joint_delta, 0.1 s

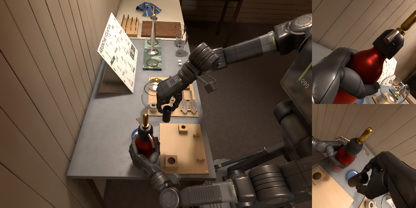R joints 53 18 -45 105 30 -98 39, 502 -56 230, 0 -1 -100, 98 22 0, 14, tips 16 26 124, 15 66 125, 7 44 67, -10 40 60, -21 39 54. L joints 37 -2 2 35 106 -63 -36, 580 -2 114, -9 -100 -1, -97 9 -22, 53, tips 31 -11 122, 22 -85 124, 4 -75 128, -12 -78 122, -27 -89 109. Torso joints 372. Base. Camera 590 401 762, -7 -67 -74, -100 5 4

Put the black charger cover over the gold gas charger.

R597501555413703537254486t500514497i502485496m500500497r500501497l500501498 L502500506472503496485485t490454487i498525497m501524492r500505499l500502501 B500500500
